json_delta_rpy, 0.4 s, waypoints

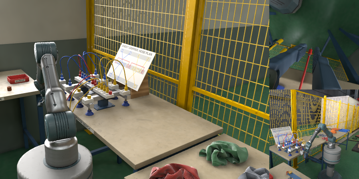R 121 588 790, 30 3 -95, -16 99 -2, 24. Base. Camera -186 -1117 1599, 44 83 -34, 89 -45 4

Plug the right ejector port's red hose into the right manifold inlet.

{"arm": {"position": {"x": 19.8, "y": 3.2, "z": -24.0}, "rotation": {"roll": 0.7, "pitch": 2.0, "yaw": 0.3}}, "base": {"forward": 0.1, "left": 0.0, "turn_left": 0.0}}
